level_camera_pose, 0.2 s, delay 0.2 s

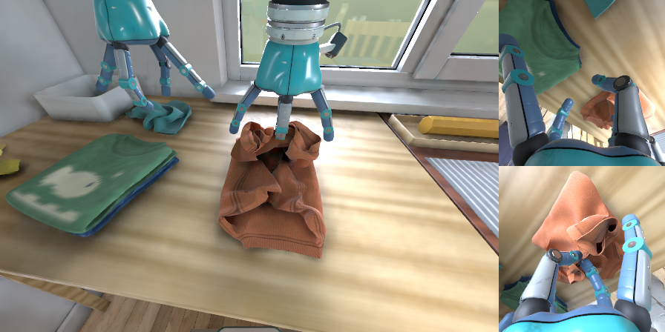R 50 152 251, 1 100 9, -14 9 -99, 0, tips 0 -8 121, 76 0 122, 0 4 118, -75 0 122. L -155 113 300, 0 100 0, 15 0 99, 44, tips 0 29 123, 95 0 109, 0 -28 123, -93 0 111. Base. Head 0 42. Camera 257, 0 67 74, 100 0 0
R512538313501600509486509401000t500500500i500500500m500500500r500500500 L461528325500600500515500599044t500500500i500500500m500500500r500500500 B500500500 E500500

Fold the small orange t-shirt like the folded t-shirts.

R510541303502598518486519403000t500525479m500471472 Lt500499500i501500499r497500497
